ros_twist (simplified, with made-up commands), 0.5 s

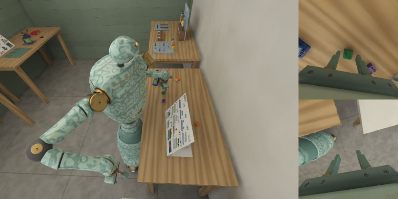R 282 -432 178, 0 -1 -100, 48 -88 1, 50. L 107 465 48, 1 1 -100, 82 -58 0, 48. Base. Camera 586 -486 1087, -39 54 -74, 83 55 -3

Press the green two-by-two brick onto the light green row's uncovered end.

right_twist: {linear: {x: 0.000, y: 0.000, z: 0.000}, angular: {x: 0.00, y: 0.00, z: 0.00}}
right_gripper: {position: 0.050}
left_twist: {linear: {x: -0.008, y: -0.012, z: -0.048}, angular: {x: -0.01, y: 0.00, z: 0.04}}
left_gripper: {position: 0.048}
cmd_vel: {linear: {x: 0.000, y: 0.000}, angular: {z: 0.000}}
